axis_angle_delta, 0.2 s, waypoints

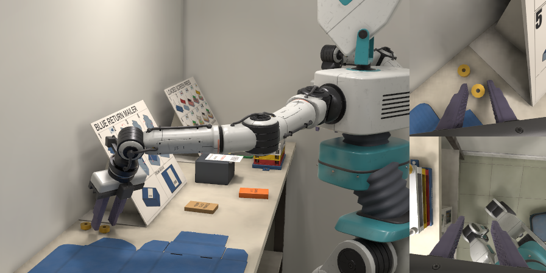R 291 -110 148, 0 0 -100, -81 -58 0, 54. L 208 805 28, 48 4 -88, 8 -100 0, 39. Base. Camera -1026 1425 561, 78 -59 -22, -60 -80 1

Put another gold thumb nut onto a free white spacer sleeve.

right position: 0.0 0.0 0.0
left position: 0.0 0.0 -0.8
base: 0.0 0.0 0.0
